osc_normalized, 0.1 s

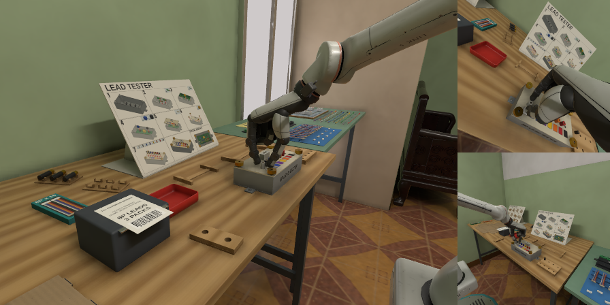R 522 -120 81, 5 1 -100, 100 -4 4, 5, tips 21 48 176, 23 86 178, 9 62 95, -14 57 85, -31 56 77. Base. Camera 255 513 317, 49 -82 -31, -85 -52 2

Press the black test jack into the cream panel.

[-0.002, -0.012, 0.047, 0.000, 0.000, 0.000, 0.90, 0.000, 0.000, 0.000, 0.000, 0.000, 0.000, 0.003, -0.008, 0.001, 0.000, -0.005, 0.012, 0.000, 0.000, 0.000, 0.000, 0.000, 0.000]
